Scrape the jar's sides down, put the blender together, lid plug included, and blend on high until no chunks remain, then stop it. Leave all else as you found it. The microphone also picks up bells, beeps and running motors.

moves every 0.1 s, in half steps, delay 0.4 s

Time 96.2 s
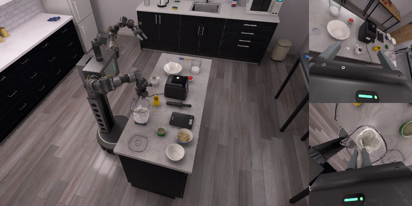C547 R462799540493597521567521429012e409721498 L466762727567557452467466412110e371761775

R496474500481536493500
R494476499481534493500e491468527
R494476499481534493500e486460535
R496474500481534493500e486454542
R496474500481536493500e490458544
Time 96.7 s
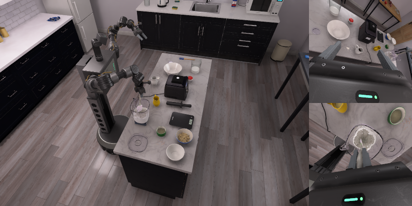C547 R461793540503600507543505410012e407716502 L466762727567557452467466412110e371761775

R496474500481534493500e493466542
R494474499481534493500e494464546
R494474499483534492500e491460553
R494474499481536493500e493464556
R493474500481536493500e498472556
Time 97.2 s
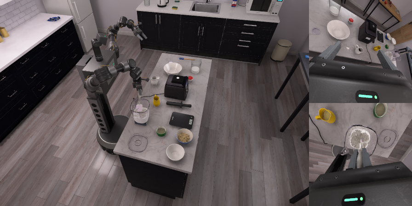C547 R460787540509599489515488402012e404706511 L466762727567557452467466412110e371761775

R494472502481534493500e498472560
R494474499483532492500e493468564
R496484498488522496500e493478545
hold
hold
